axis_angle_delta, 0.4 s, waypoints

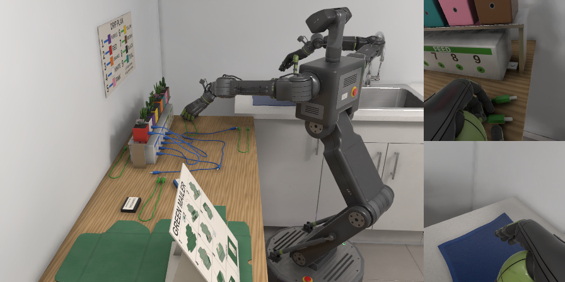R 429 -300 198, 11 41 -90, 96 -27 0, 96, tips 15 -12 123, 21 106 124, 4 106 125, -13 107 122, -28 104 102. L 682 222 -4, 42 -10 -90, -24 -97 0, 11, tips 17 -29 106, 18 -66 107, 7 -44 74, -10 -40 66, -21 -39 59. Base. Camera -769 1580 764, 63 -66 -41, -73 -69 -1

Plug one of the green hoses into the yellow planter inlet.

right position: 0.1 0.0 0.0; thumb: 0.0 0.0 0.0; index: 0.0 0.0 0.0
left position: 0.3 -0.1 0.1; rotation: -0.47 0.73 -0.50 0.2; gripper: 1.2; thumb: 0.0 0.1 0.1; index: -0.1 0.0 0.0; middle: 0.0 0.0 0.0; ring: 0.0 0.0 0.0; little: 0.0 0.0 0.0
base: 0.0 0.0 0.0
